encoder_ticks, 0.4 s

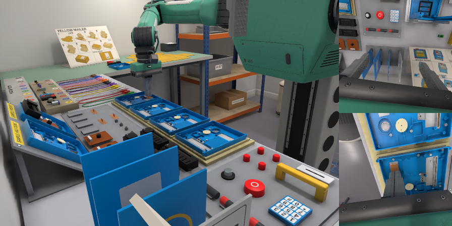R joints 97 71 -111 132 -98 78 -36, 413 -318 33, 0 0 -100, 99 12 0, 0. L joints 115 61 -94 101 -74 105 -138, 545 365 293, 0 0 -100, 0 100 0, 110. Torso joints 562. Camera 755 533 307, -42 -83 -37, -88 47 -5
3148,2859,790,3546,930,2936,1642,0,3360,2737,974,3196,1204,3241,477,110,562

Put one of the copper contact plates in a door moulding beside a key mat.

3150,2857,778,3544,925,2928,1641,0,3360,2737,974,3196,1204,3241,478,110,562
